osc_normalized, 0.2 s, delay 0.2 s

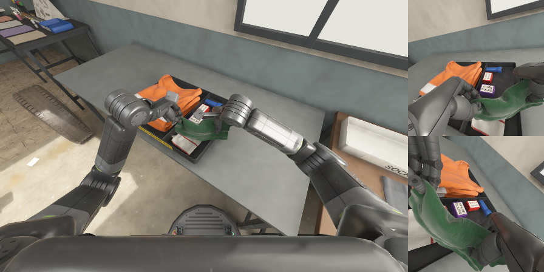R 457 -49 107, -1 7 -100, 99 11 0, 8, tips 14 25 124, 20 50 126, 5 45 125, -12 50 120, -27 61 109. L 441 96 170, 7 -37 -93, -100 -6 -5, 0, tips 16 -45 122, 23 -58 126, 4 -52 124, -13 -50 122, -27 -52 110. Base. Head 0 52. Camera 91 0 562, 58 0 -82, 0 -100 0

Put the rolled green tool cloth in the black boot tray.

[0.004, 0.003, -0.002, 0.000, 0.000, 0.000, 0.99, 0.000, 0.000, 0.000, 0.000, 0.000, 0.000, 0.000, 0.000, 0.000, 0.000, 0.000, 0.000, 0.000, 0.000, 0.000, 0.004, 0.004, -0.002, 0.000, 0.000, 0.000, 1.00, 0.000, 0.000, 0.000, 0.000, 0.000, 0.000, 0.000, 0.000, 0.000, 0.000, 0.000, 0.000, 0.000, 0.000, 0.000, 0.015, -0.006, 0.018, 0.000, 0.000]
